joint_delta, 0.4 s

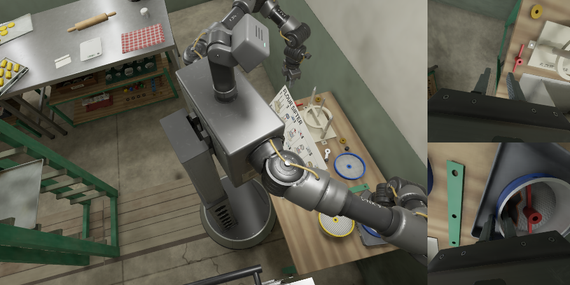R joints 82 59 -124 103 -50 -13 116, 419 -439 22, 0 0 -100, 26 -97 0, 18. L joints 99 28 -124 104 -59 0 -31, 511 229 133, 0 0 -100, -26 -97 0, 36. Torso joints 880. Base. Camera -109 -432 1154, 10 48 -87, 87 -46 -15

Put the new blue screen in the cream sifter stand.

R518509504520479501510500 L500500500501500500500500 B500500500
